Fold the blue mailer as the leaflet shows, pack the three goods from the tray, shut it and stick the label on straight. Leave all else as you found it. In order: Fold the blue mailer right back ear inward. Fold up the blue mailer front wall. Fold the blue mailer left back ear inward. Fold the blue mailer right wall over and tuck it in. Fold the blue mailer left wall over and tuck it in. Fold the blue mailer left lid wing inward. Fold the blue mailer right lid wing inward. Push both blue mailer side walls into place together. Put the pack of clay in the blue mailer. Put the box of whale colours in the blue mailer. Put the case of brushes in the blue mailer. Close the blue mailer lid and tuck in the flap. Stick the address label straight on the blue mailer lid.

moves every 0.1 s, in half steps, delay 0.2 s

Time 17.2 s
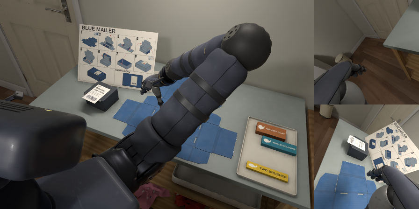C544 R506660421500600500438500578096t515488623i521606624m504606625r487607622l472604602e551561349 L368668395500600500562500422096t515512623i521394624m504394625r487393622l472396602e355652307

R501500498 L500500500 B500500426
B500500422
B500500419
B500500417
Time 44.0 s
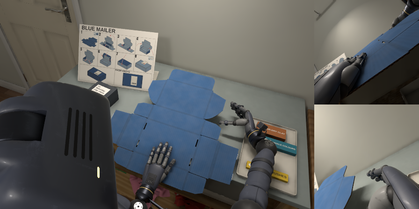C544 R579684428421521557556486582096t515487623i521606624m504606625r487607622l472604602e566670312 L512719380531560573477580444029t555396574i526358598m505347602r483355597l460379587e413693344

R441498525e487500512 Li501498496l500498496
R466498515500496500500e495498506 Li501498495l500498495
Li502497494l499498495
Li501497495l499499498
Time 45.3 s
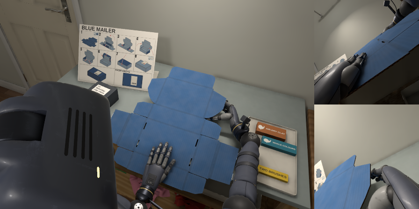C544 R567683433418521554552486584096t515487623i521606624m504606625r487607622l472604602e562670315 L512719380531560573477580444030t555396574i527356596m504346601r482355597l460377585e413693344

hold
hold
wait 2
R502500501 L497500497489500506500
L495498490478500510500e490496505
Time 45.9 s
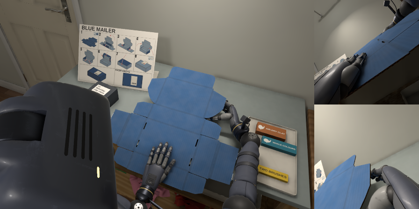C544 R567683433418521554552486584096t515487623i521606624m504606625r487607622l472604602e562670315 L512719380532560573477580444030t555396574i527356596m504347601r482355597l460377585e413693344

R500504503 L492494488468500515500t500501501
R500508503 L490490484460500518500m500501502
R500512500t501500500 L490490484459500520500t501500500m500501502r500501502
R498514499498498499500 L493492486462500517500m500501502
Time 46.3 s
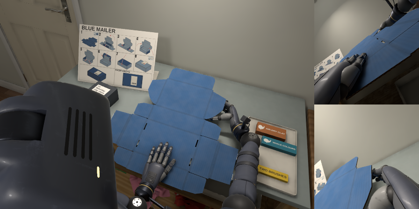C544 R567684433418521554552486584096t514488623i521606624m504606625r487607622l472604602e562670316 L510718377526576559470564429032t555397575i527355595m504345599r482354595l460377585e410692345

R494512500502490494500t502500500 L495498490466500515500m500503504r500503504
R487498499508482491500 L495502493473500513500m500504506r500502502
R472468486510476485500t503499500 L497510497481502510500i500503504m500506508r500503503e505498510
R460444470511474481500t504498499 L497518500i500504505m500508509r500503504e502498510
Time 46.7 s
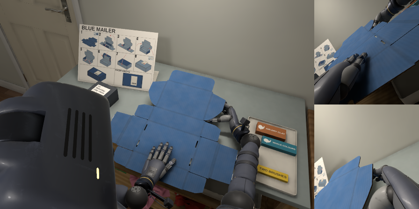C544 R565686433415522548545481587096t513490623i521606624m504606625r487607622l472604602e561667319 L509715373518589543466546418034t556396575i527353593m504342596r482352594l460377585e411693344

R458444463510474479500 Lm501509511r500505507
R456460465506476481500t506496499 Li501506507m501510512
R452474467506476481500t507493498 Li501506507r501508509
R445484466504476480500t509493498 Li502507508m502511512r502508509
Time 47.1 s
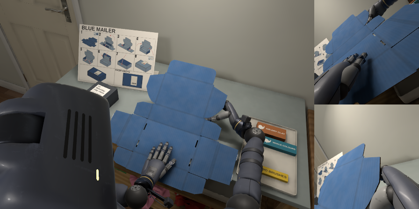C544 R558675425412532534524469592096t511494624i521606624m504606625r487607622l472604602e566668314 L509715373518588543466547418034t556396575i526353593m503341595r481352593l460377585e411693345

R441490467504478480500 L499520504i501508509
R437496469504482480500t509497500 Li501508509m501511512
R433506474501490480500t509498500 Li501508508m501509510r501507507
R432518478497498479500t508500501 Lm501510510r501507507
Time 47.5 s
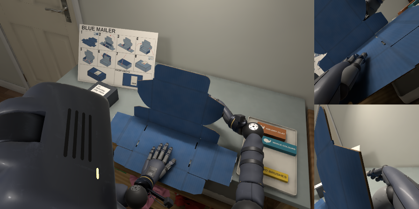C544 R546673417413545521503463593096t515491623i521606624m504606625r487607622l472604602e567671310 L509716373518589543466546418031t556396575i527356596m504345600r482354596l460377585e411693345

R442526481494508479500t505501500e513516461 Li501506506m501509510
R456532483492516482500t502500500 Li500507506m501508509
R470536482493516486500t499498499
R481536486496514486500t498497499 Li500507506m500508508
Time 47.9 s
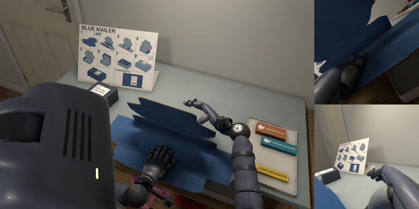C544 R534678413422558523502466594096t522494624i521606624m504606625r487607622l472604602e569674302 L509715373518589542465545418029t556396575i527358598m505347603r483356598l460377585e411693345

R488536490496512489500t497497499 Li500506507
R492534493497510492500t497498500 Li500506506m500507507
R497534495497506492500t495498500 Li500506507
R497534497497502492500t494497500 Li500505506
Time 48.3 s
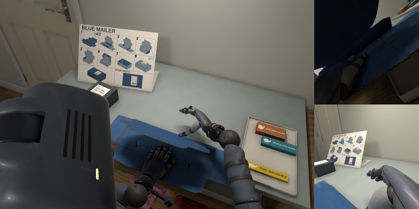C544 R531684410429565528508468594095t522496624i521606624m504606625r487607622l472604602e570676297 L509715373518589542465545418029t556396575i527358598m505348603r483357599l460377585e411693345

R496528499t491495499 Lm500506506
R497522500498500496500t490492498 Li500504505
Rt488491498 Li500504504
Rt488490498
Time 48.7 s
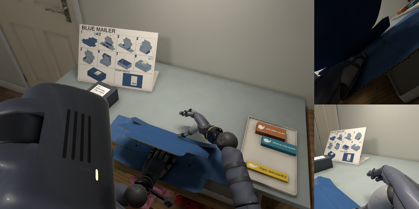C544 R531687410432568528508469595087t523504625i521606624m504606625r487607622l472604602e571676296 L509715373518589542465545418029t556396575i527357598m504347603r482356598l460377585e411693345

Rt487490498 Lm500506506
Rt487490498
Rt487490498 Lr501504505
Rt487489498 Li500504504
Rt488489497 Lm500506506r501504505
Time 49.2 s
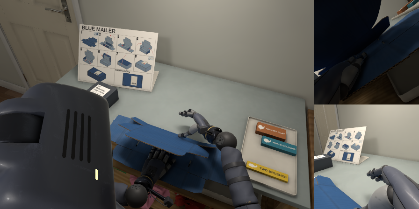C544 R530687410432568528508469595086t519505625i521606624m504606625r487607622l472604602e571676296 L509716373518589542465545418029t556396575i527357598m504347602r482356598l460377585e411693345

Rt488489497 Lr501504504
Rt490488497 Li500503504m500505506
Rt490488497
Lt499500500
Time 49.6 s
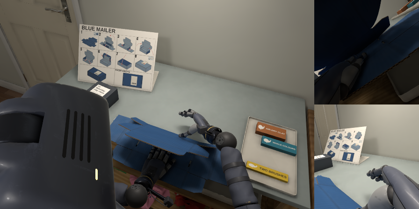C544 R530687410433568528508469595084t515507625i521606624m504606625r487607622l472604602e571676296 L509716373518589541465545418030t556396575i527357597m504347602r482356598l460377585e411693345

Rt492488498 Lm500505505
Li500504504m500504504
Rt495488499 L500516503490500505500r501504504
Rt496487498 Lt499500500m500506506
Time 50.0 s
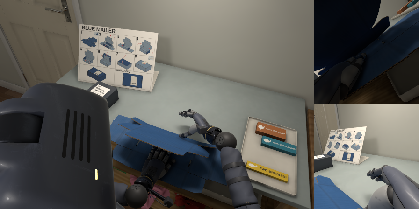C544 R530687410433568528508469595084t514507625i521606624m504606625r487607622l472604602e571676296 L509716373518589541465545418030t554396574i527356597m504346602r482355598l460377585e411693345

Lm500506506
Rt497487498 Lt501500500
Rt497486498 Lt502500500i501504504
Rt498487498
Lr500504505
R498512499 Lt501500500
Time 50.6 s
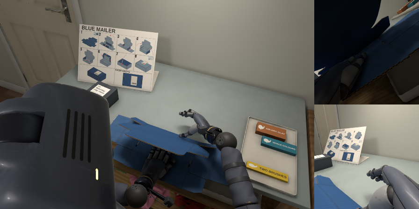C544 R531687410433569528508469595084t515507625i521606624m504606625r487607622l472604602e571676296 L509716373518589541465545418029t556396574i527357597m504347602r482355597l460377585e412693345

Rt498486499
Rt499486499 Lt501501500
Lt499500500i500503504r501504504
Rt500486498
Rt500484497
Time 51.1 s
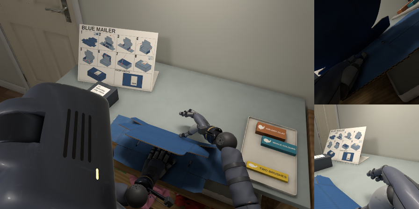C544 R531687410433569528507469595084t515507626i521606624m504606625r487607622l472604602e571676296 L509716373518589541465545418031t558397574i527357597m504347602r482355598l460377585e412693345

Lt497499501
Rt501484498 Lt500500501i501503503
Rt501484498
hold
Lt501501500i500504503m500506507
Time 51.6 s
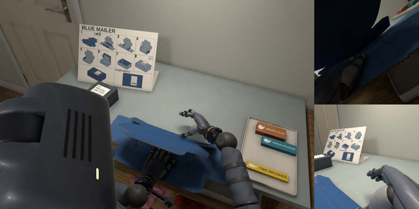C544 R531687410433569528507468595084t516507625i521606624m504606625r487607622l472604602e571676296 L509716373518589541465545418030t555396574i527356597m504347602r482355597l460377585e412693345

Rt501484497 Lt502501500
Lt501501500
Rt502484498 Li500504505
Rt502484498 Lt500500501i500503504
hold
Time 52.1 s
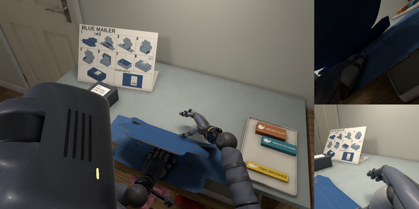C544 R531687410433569528507468595085t516506625i521606624m504606625r487607622l472604602e571676296 L509716373518589541465545418030t555396574i527357596m504346602r482355597l460377585e412693345

R497506497500500503500t500497501i500496501m500495500r500495500l500497502 Li500504505
R500488494502498510500t499507500i500488501m500488500r500488500l500491505 L499520502
R507466495504496517500t499506499i500488501m500488500r500488500 L499522502
R522454506507492522500t499502499i500488500m500488500r500488500l501491504 Lt500501500i500504504
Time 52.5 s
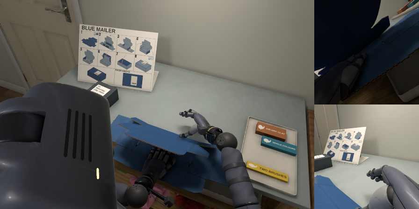C544 R531686409431567528508468594077t516509626i521600626m504601625r488601622l472601604e571677295 L509716373518589541465545418030t556396574i527356597m504346602r482355597l460377585e412693345

R538454517509490526500t499505499i500489500m500488500r500488500l501490503 Lr501504505
R561466524505496531500t500510500i500489500m500488500r500488500l501491502
R580480527501504533500i500489500m500488500r500488500l500487501 Lt500501501
R593498527498512533500t500509500i500489500m500488500r500488500l500487500 Lt501501501
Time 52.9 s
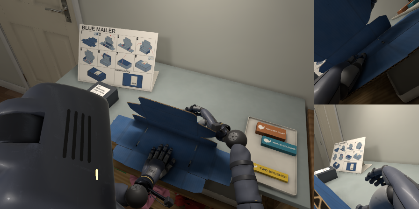C544 R538676412419551527509465593053t515517625i521585626m504585625r488585622l473588609e570676299 L509716373518589542466545418030t554396574i527357596m504346602r483355597l460377585e412693345

R598514527495518527500t500509500i500488500m500488500r500488500l500488500 Li500504505r500503504
R598534524493520520500i500487500m500488500r500488500l500488500
R593546517493520515500t500503500i500489500m500489500r500489500l500490500 Lr500503503
R576560497491520511500t500502500i500494500m500495500r500495500l500495500 Lt502500501r500504504
